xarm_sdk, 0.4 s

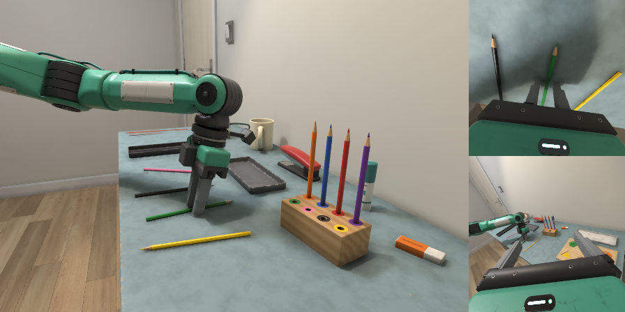R 507 -474 1104, 73 65 -22, 65 -76 -7, 110. L 664 9 794, -24 -2 -97, 8 -100 0, 27. Camera 552 -485 1050, 34 89 -30, 93 -36 0
right.set_servo_cartesian([506.6, -473.7, 1104.4, -162.1, -76.8, 23.3])
right.set_gripper_position(850)
left.set_servo_cartesian([663.8, 9.4, 794.1, -179.7, 13.7, 4.8])
left.set_gripper_position(211)

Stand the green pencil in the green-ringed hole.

right.set_servo_cartesian([507.0, -473.5, 1104.4, -162.1, -76.8, 23.4])
left.set_servo_cartesian([663.9, 8.9, 792.1, -179.6, 13.8, 4.8])
left.set_gripper_position(4)
